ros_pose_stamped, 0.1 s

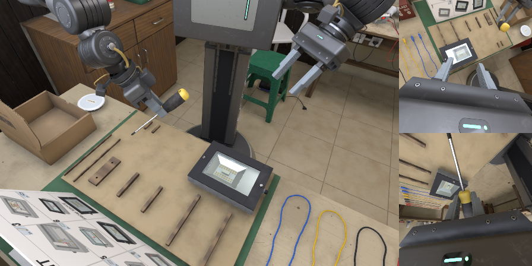R 495 -76 211, -20 50 -84, -85 -51 -9, 25. L 439 223 331, 39 -49 -78, -77 -64 1, 56. Base. Camera 938 155 651, -65 -18 -74, -29 96 3
right_pose: {position: {x: 0.4954, y: -0.0763, z: 0.2111}, orientation: {x: -0.842, y: 0.463, z: 0.217, w: 0.175}}
right_gripper: {position: 0.0255}
left_pose: {position: {x: 0.4390, y: 0.2232, z: 0.3310}, orientation: {x: 0.856, y: -0.397, z: 0.298, w: 0.146}}
left_gripper: {position: 0.0555}
base: {forward: 0.0000, left: 0.0000, turn_left: 0.000}

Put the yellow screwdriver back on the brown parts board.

right_pose: {position: {x: 0.5073, y: -0.1190, z: 0.1906}, orientation: {x: -0.886, y: 0.404, z: 0.176, w: 0.142}}
right_gripper: {position: 0.0000}
left_pose: {position: {x: 0.4388, y: 0.2256, z: 0.3311}, orientation: {x: 0.858, y: -0.392, z: 0.299, w: 0.143}}
base: {forward: 0.0001, left: 0.0000, turn_left: 0.000}
